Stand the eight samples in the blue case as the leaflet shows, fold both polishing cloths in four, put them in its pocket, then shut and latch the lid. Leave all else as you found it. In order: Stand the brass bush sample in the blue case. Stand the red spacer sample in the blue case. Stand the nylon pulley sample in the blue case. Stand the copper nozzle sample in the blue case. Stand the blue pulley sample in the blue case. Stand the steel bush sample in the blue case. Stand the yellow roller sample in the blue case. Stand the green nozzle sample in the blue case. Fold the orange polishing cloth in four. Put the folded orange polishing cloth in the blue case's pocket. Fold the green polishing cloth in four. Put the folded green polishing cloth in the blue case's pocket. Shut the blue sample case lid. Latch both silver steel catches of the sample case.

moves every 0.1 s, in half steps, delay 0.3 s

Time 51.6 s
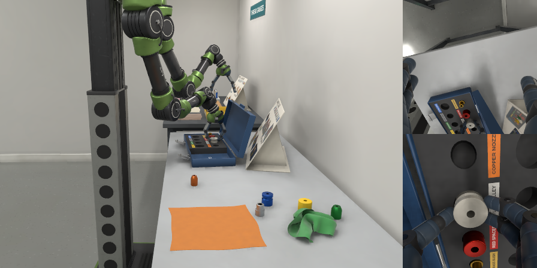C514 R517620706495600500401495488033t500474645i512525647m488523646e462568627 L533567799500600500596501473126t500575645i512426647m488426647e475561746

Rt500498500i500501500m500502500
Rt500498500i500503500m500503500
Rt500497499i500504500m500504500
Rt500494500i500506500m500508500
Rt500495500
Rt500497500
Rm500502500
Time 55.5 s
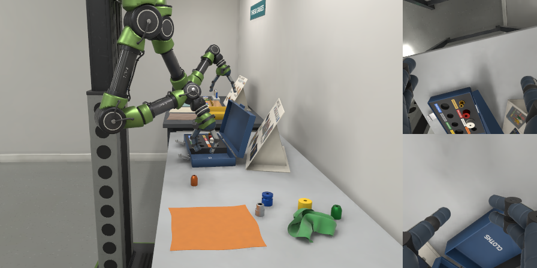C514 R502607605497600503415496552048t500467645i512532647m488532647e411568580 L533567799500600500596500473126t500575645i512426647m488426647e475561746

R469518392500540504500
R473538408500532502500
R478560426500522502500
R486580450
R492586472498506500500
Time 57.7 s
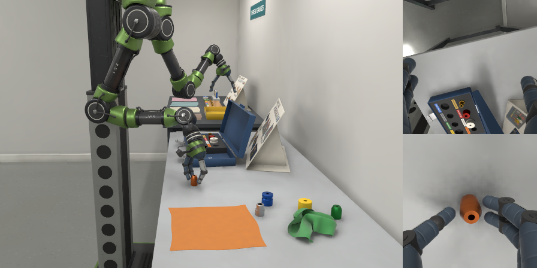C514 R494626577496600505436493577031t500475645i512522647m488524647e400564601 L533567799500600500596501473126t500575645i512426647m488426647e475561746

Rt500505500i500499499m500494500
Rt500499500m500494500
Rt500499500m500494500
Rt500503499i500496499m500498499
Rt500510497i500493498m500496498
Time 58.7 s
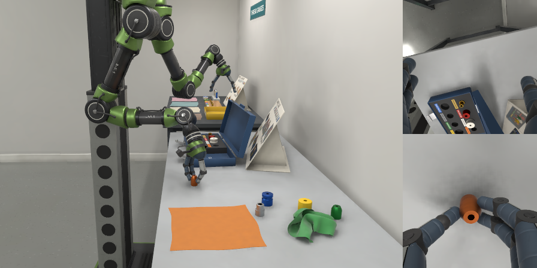C514 R494626577496600505436493577018t500481645i512518647m488515646e400564601 L533567799500600500596501473126t500575645i512426647m488426647e475561746

R498452498t500510497
R500428502i500490497
R502410514500498500500t500511496m500492497
R508406532500494500500t500512495i500489496m500491496
R512426556500484498500t500513495i500488496
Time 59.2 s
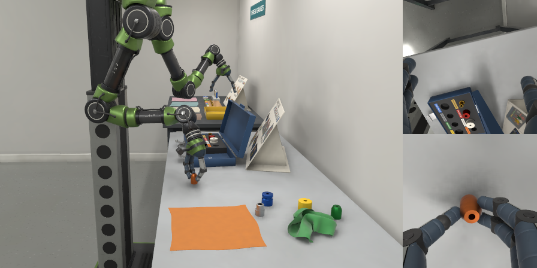C514 R494622577496600505436493577018t500481645i512518647m488515647e400564601 L533567799500600500596501473126t500575645i512426647m488426647e475561746

R518452576500472498500
R525476596498464496500t500512496
R529488608498460496500
R531494618500458496500
R529498620500458496500
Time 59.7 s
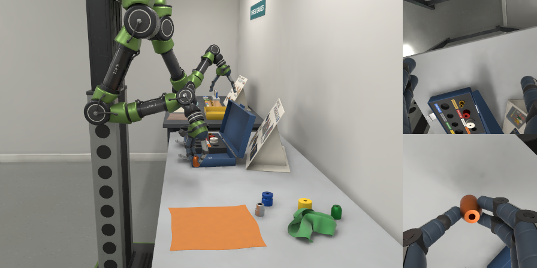C514 R497607586496600504429495570017t500482645i512518647m488515646e402565589 L533567799500600500596501473126t500575645i512426647m488426647e475561746

R529498622500458496500
R529498624500460496500
R527498624500460496500
R527498624500460498500
R525498624500464498500
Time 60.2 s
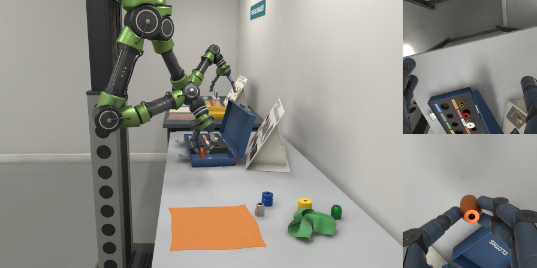C514 R503607610498600501412498547017t500482645i512517647m488515646e416570577 L533567799499600500596501473126t500575645i512426647m488426647e475561746

R525496624500468500500
R523496624500472502500
R523496624502474504500
R521496624502476504500
R521496624502476504500
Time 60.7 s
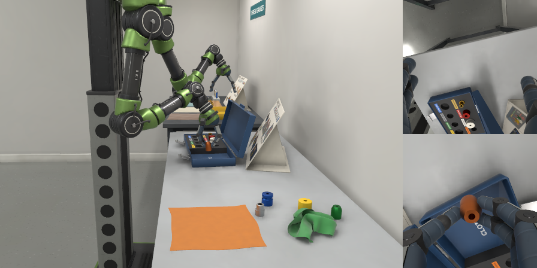C514 R509607635499600499403500524017t500482645i512517647m488515646e434574583 L533567799500600500596501473126t500575645i512426647m488426647e475561746

R519496624502476504500
R519496624502476504500
R519496624502476504500
R519496624502476504500
R517500622502476504500
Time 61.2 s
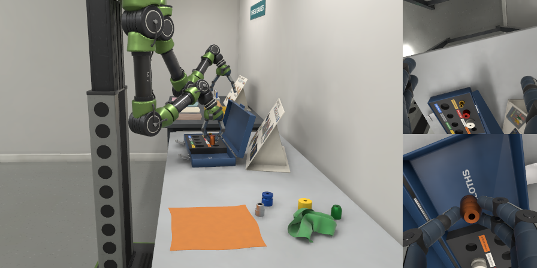C514 R514606660497600499400497507017t500482645i512517647m488515646e449575598 L533567799500600500596501473126t500575645i512426647m488426647e475561746

R517506614500476504500
R512528588
R508550558
R502556528502496500500
R498546510
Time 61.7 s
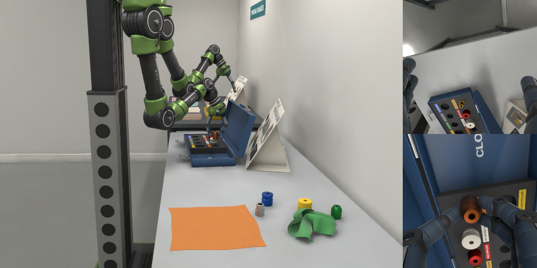C514 R518607685494600498401493490017t500482645i512517647m488515646e459572615 L533567799500600500596501473126t500575645i512426647m488426647e475561746

R498526500
R498512498
hold
hold
hold
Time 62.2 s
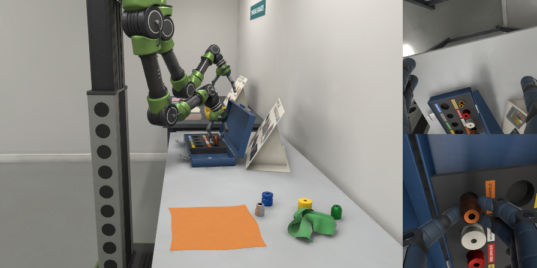C514 R519616690493600498401493487017t500482645i512517647m488515646e459572616 L533567799500600500596501473126t500575645i512426647m488426647e475561746

hold
R498498498498500500500
R498500500496500500500
R498504502492500500500
R498508502492500500500
R498510500
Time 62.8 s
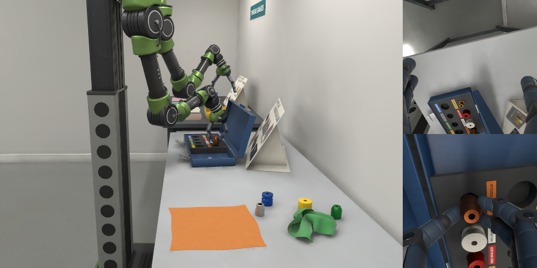C514 R519617690493600498401493487017t500482645i512517647m488515646e460572617 L533567799500600500596501473126t500575645i512426647m488426647e475561746

R498510500
R498510498
R498512498
R498512498
R498512498
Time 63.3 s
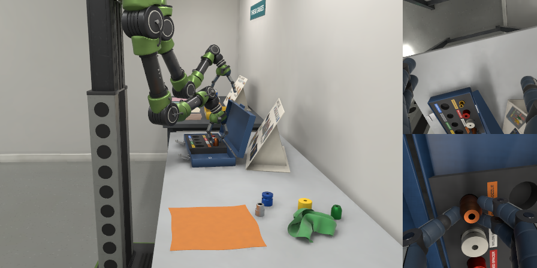C514 R519619691493600494401492488017t500482645i512517647m488515646e460571618 L533567799500600500596501473126t500575645i512426647m488426647e475561746

R498510498
hold
R498504498
hold
hold
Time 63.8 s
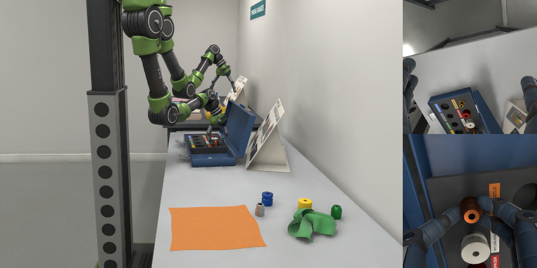C514 R519621691493600494401492488017t500482645i512518647m488515646e460571618 L533567799500600500596501473126t500575645i512426647m488426647e475561746

R498500498t500509497i500490497m500493498
R498498498t500503499i500497499m500498499
R498496498t500499500i500501500m500501500
R498496498500500502500t500498500i500502500m500502500
Rt500496500i500503500m500503500
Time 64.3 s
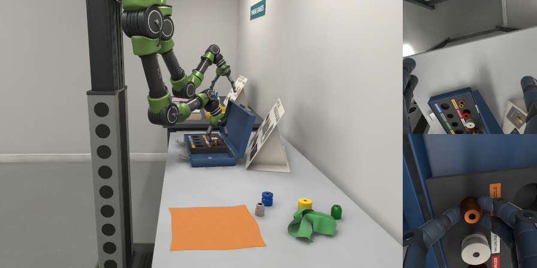C514 R519621691493600494401493488018t500482645i512518647m488515646e460571618 L533567799500600500596501473126t500575645i512426647m488426647e475561746

Rt500496500i500504500m500504500
Rt500492500i500507499m500509500
Rt500495500i500505499
hold
hold
